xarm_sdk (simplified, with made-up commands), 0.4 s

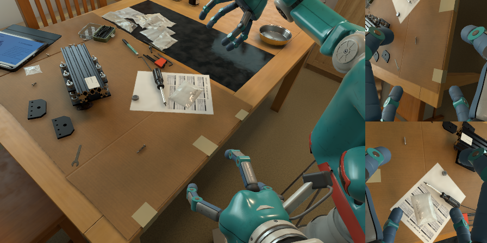R 380 -348 313, 68 22 -70, 16 -97 -15, 97, tips 0 -57 123, 54 0 123, 0 54 123, -54 0 123. L 408 32 254, 12 -79 -60, -99 -7 -10, 96, tips 0 56 124, 53 0 123, 0 -53 123, -53 0 124. Camera 510 206 602, -8 -67 -74, -100 4 7
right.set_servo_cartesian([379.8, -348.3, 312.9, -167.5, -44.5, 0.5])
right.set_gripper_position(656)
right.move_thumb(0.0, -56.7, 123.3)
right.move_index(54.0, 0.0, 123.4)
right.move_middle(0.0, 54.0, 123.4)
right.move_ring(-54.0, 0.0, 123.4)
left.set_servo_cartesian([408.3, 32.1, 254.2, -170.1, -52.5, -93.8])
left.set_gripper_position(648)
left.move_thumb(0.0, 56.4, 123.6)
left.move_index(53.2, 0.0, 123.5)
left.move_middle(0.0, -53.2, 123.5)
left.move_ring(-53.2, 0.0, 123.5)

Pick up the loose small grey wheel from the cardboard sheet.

right.set_servo_cartesian([423.4, -365.7, 271.0, -175.8, -36.7, 10.6])
right.set_gripper_position(476)
right.move_thumb(0.0, -45.4, 123.3)
right.move_index(35.3, 0.0, 123.3)
right.move_middle(0.0, 35.3, 123.3)
right.move_ring(-35.3, 0.0, 123.3)
left.set_servo_cartesian([419.2, -13.5, 240.8, -192.7, -58.8, -66.6])
left.set_gripper_position(473)
left.move_thumb(0.0, 45.3, 123.5)
left.move_index(35.2, 0.0, 123.5)
left.move_middle(0.0, -35.2, 123.5)
left.move_ring(-35.2, 0.0, 123.5)
